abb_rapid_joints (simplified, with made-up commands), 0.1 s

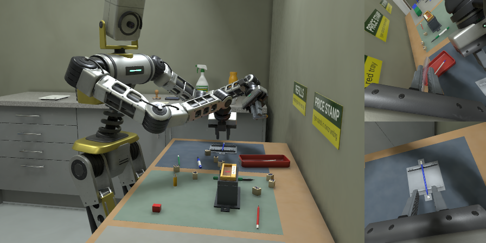R joints 59 -10 -67 67 -107 74 -43, 395 216 927, -17 54 -82, 95 31 0, 31. L joints 35 44 -15 89 -86 76 -106, 533 232 1026, 36 -76 -54, -69 17 -70, 13. Torso joints 448. Base. Camera 885 -1071 1262, -46 87 -20, 88 47 0
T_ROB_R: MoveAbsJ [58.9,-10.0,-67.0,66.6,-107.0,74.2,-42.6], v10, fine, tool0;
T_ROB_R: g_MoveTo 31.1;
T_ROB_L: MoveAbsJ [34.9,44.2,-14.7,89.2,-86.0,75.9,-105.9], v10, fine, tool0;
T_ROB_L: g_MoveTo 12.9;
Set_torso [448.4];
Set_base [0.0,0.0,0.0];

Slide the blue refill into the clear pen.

T_ROB_R: MoveAbsJ [57.8,-11.9,-68.1,63.6,-107.8,72.1,-43.9], v150, fine, tool0;
T_ROB_R: g_MoveTo 17.5;
T_ROB_L: g_MoveTo 0.0;
